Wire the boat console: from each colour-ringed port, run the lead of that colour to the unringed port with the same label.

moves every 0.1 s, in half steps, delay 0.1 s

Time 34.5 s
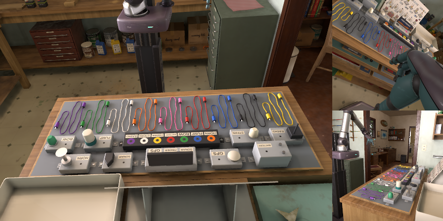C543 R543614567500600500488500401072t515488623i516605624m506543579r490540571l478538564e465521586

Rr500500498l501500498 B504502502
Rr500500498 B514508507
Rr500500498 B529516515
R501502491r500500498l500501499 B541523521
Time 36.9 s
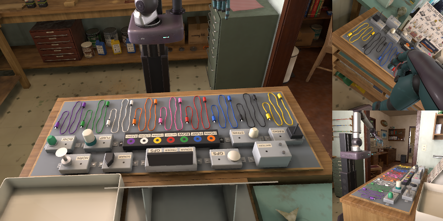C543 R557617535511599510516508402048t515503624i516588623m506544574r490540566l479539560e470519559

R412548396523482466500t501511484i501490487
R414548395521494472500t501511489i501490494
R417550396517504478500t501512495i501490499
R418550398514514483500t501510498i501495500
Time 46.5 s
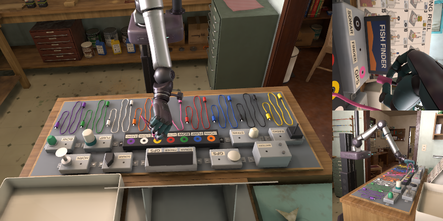C543 R475670395443567452556488418003t518534606i518558608m506545563r490543556l478542551e477560487

R493546453488442529500
R492550466489460520500
R494538481493476509500
hold
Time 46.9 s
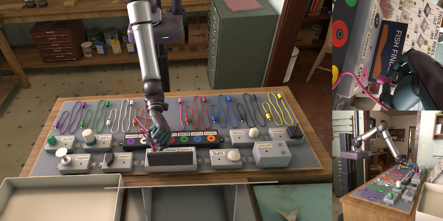C543 R474677386451555432579496439003t518534606i518558608m506545563r490543556l478542551e467569481

R497506499
hold
hold
hold
R498506501
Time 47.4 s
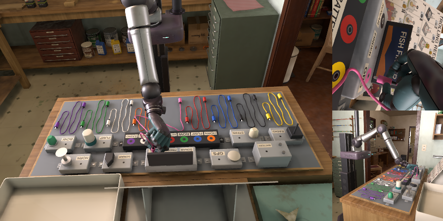C543 R474679386453554430581496442003t518534606i518558608m506545563r490543556l478542551e464572480

R497512499501500502500
R497516499
R498514501
R498510501
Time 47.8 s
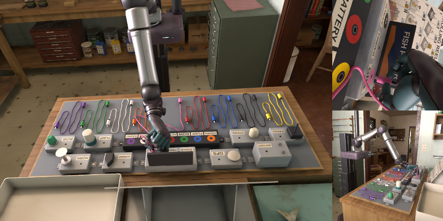C543 R474681385453554430582497442003t518534606i518558608m506545563r490543556l478542551e465574479

R498508501
R499506503
R500506504
R501506506
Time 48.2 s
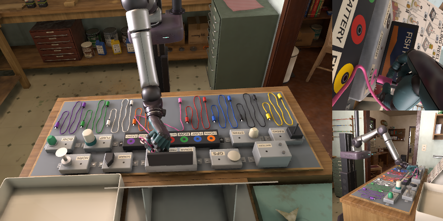C543 R474682385453554430582497442003t518534606i518558608m506545563r490543556l478542551e465575479

R501506508
R501506508
hold
R502504506
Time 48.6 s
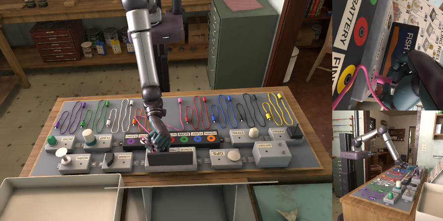C543 R474682386453554430581497442003t517534606i518558608m506545563r490543556l478542551e465575479

hold
hold
R500502504
hold
hold
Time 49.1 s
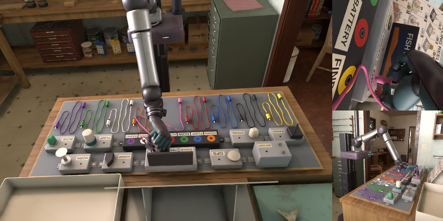C543 R474682386452554430581497442003t517534606i518558608m506545563r490543556l478542551e465575479

Rt503519489i504481488
R498504505t503523485i505478484
R497508503
R497512503t503524484i505477483
R498514505t504524484
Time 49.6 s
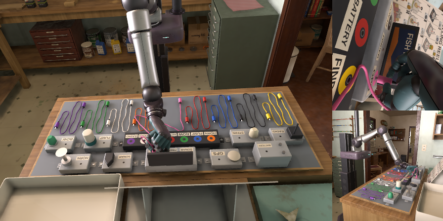C543 R474682386453554430582497442002t517534606i518558608m506545563r490543556l478542551e465575479

R498516505
R496518506
R496520506
R497520508
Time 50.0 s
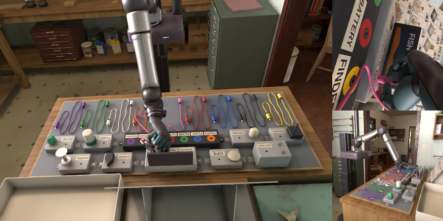C543 R474684386453554430582497442002t516535606i518558609m506545563r490543556l478542551e465576478

R497520508
R498524510
R498526510
R497528508
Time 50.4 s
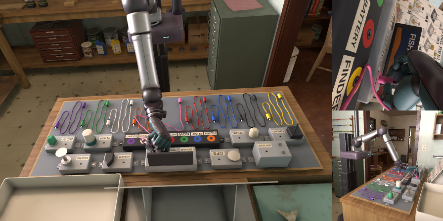C543 R474684386453553430582496442002t516535606i518558609m506545563r490543556l478542551e465577478

R497498503502500499500
hold
hold
hold
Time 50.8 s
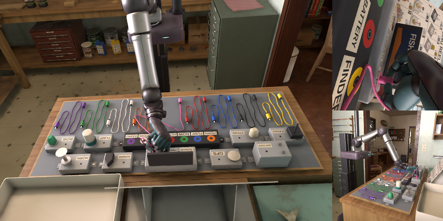C543 R474684386453554430582496442002t515535606i518558609m506545563r490543556l478542551e465577478

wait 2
Rt505522486i505477484
R501494506502500499500t504513493i503486491m500499504r500499502l501498502
R511482521504500498500t501493500i499509498m500500507r500498506l501498506
R524468542510500493500t499481504i497522501m500499510r500497507l501498507
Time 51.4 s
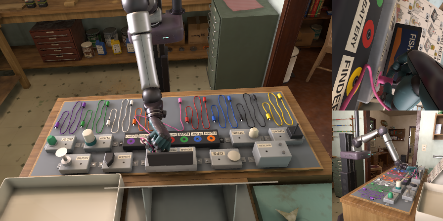C543 R474684386453554430582496442002t516535606i518558609m506544565r490542557l478541552e465577478

R543446566527500482500t498478504i497525501r500499507
R555432583545502468500t499483503i498516502l500500503
R558426591555510455500t500493500i500504501r500500502
R557430593555522446500t500499499m500500501r500500501l500500501
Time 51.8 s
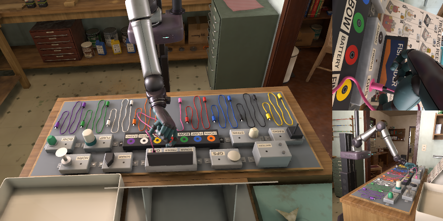C543 R481677396459569440581497441035t515513610i515582610m506544574r490540565l479539559e465566483

R555438594541540443500i500498500
R554448590523556447500
R551462585506570452500e573444545
R546472578495578457500e588458539
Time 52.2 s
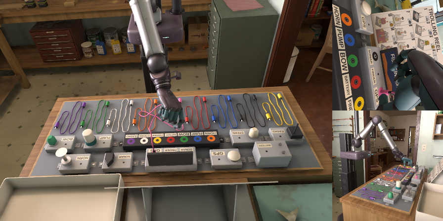C543 R491668411473589463564488424033t515514609i515580610m506544574r490540566l478539559e463551493

R537482571490580461500
R531488567486582462500
R527494563484582463500
R526500561484580463500t501505497i501494497
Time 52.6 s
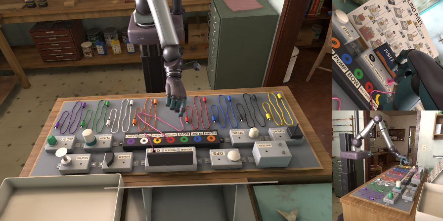C543 R498665423480593469521473406034t515514609i515580610m506544574r490540566l478539560e476546498

R526506556484580461500t502512497i502488497
R525510554483578460500t502512498
R524514551480578458500t502509500i501495500
R523518549480578458500t500502500i500500501
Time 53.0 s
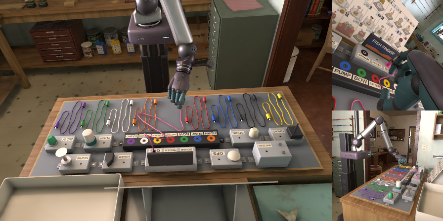C543 R503666431487594468473465410017t517525607i517569607m506544574r490540566l478539560e485547498

R522522547481576456500t500500499i501495498m500500499r500500499l501500499
R521526545483576455500t499497500i500497500m500499500r500500501l501500500
R520530542482574453500t500502500m500499500
R518534538482574453500t501508498i501493498m500500499r500500499l500500499
